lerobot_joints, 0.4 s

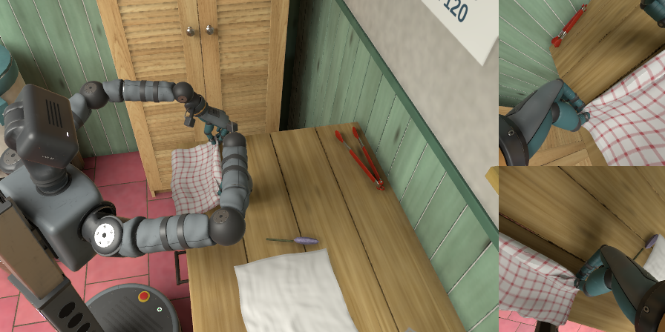R joints 123 58 -119 102 106 -88 87, 401 -230 894, -41 43 -81, 54 -60 -59, 0, tips 14 32 125, 18 48 125, 5 47 126, -12 47 122, -28 49 110. L joints 104 6 -104 60 105 -53 5, 554 -72 893, -3 5 -100, -67 74 6, 0, tips 16 -34 124, 18 -48 125, 5 -47 125, -13 -47 122, -28 -49 109. Torso joints 603. Camera -163 -738 1879, 53 39 -75, 60 -80 0
{"right_j1.pos": 123.4, "right_j2.pos": 57.9, "right_j3.pos": -118.7, "right_j4.pos": 101.7, "right_j5.pos": 105.6, "right_j6.pos": -87.6, "right_j7.pos": 86.6, "right_grip.pos": 0, "right_thumb_x.pos": 14.0, "right_thumb_y.pos": 32.3, "right_thumb_z.pos": 124.7, "right_index_x.pos": 17.5, "right_index_y.pos": 47.7, "right_index_z.pos": 124.5, "right_middle_x.pos": 5.0, "right_middle_y.pos": 47.3, "right_middle_z.pos": 126.1, "right_ring_x.pos": -12.4, "right_ring_y.pos": 47.0, "right_ring_z.pos": 121.8, "right_little_x.pos": -27.6, "right_little_y.pos": 49.2, "right_little_z.pos": 109.5, "left_j1.pos": 104.0, "left_j2.pos": 6.2, "left_j3.pos": -103.7, "left_j4.pos": 59.9, "left_j5.pos": 104.7, "left_j6.pos": -53.2, "left_j7.pos": 4.5, "left_grip.pos": 0, "left_thumb_x.pos": 16.4, "left_thumb_y.pos": -33.9, "left_thumb_z.pos": 123.6, "left_index_x.pos": 17.7, "left_index_y.pos": -48.2, "left_index_z.pos": 124.6, "left_middle_x.pos": 4.9, "left_middle_y.pos": -47.2, "left_middle_z.pos": 124.9, "left_ring_x.pos": -12.7, "left_ring_y.pos": -47.1, "left_ring_z.pos": 121.9, "left_little_x.pos": -27.6, "left_little_y.pos": -49.1, "left_little_z.pos": 109.3, "t1.pos": 602.9}

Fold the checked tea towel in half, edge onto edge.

{"right_j1.pos": 120.3, "right_j2.pos": 57.5, "right_j3.pos": -118.2, "right_j4.pos": 91.8, "right_j5.pos": 104.3, "right_j6.pos": -86.4, "right_j7.pos": 77.6, "right_grip.pos": 0, "right_thumb_x.pos": 17.3, "right_thumb_y.pos": 56.2, "right_thumb_z.pos": 116.3, "right_index_x.pos": 19.2, "right_index_y.pos": 36.2, "right_index_z.pos": 120.0, "right_middle_x.pos": 4.7, "right_middle_y.pos": 40.7, "right_middle_z.pos": 122.5, "right_ring_x.pos": -12.4, "right_ring_y.pos": 46.9, "right_ring_z.pos": 121.8, "right_little_x.pos": -27.5, "right_little_y.pos": 49.2, "right_little_z.pos": 109.5, "left_j1.pos": 100.3, "left_j2.pos": 2.1, "left_j3.pos": -102.3, "left_j4.pos": 53.2, "left_j5.pos": 101.4, "left_j6.pos": -45.4, "left_j7.pos": 2.7, "left_grip.pos": 0, "left_thumb_x.pos": 16.8, "left_thumb_y.pos": -53.1, "left_thumb_z.pos": 116.3, "left_index_x.pos": 19.2, "left_index_y.pos": -36.3, "left_index_z.pos": 119.6, "left_middle_x.pos": 5.0, "left_middle_y.pos": -41.9, "left_middle_z.pos": 122.1, "left_ring_x.pos": -12.7, "left_ring_y.pos": -47.0, "left_ring_z.pos": 121.8, "left_little_x.pos": -28.0, "left_little_y.pos": -48.6, "left_little_z.pos": 109.2, "t1.pos": 602.9}
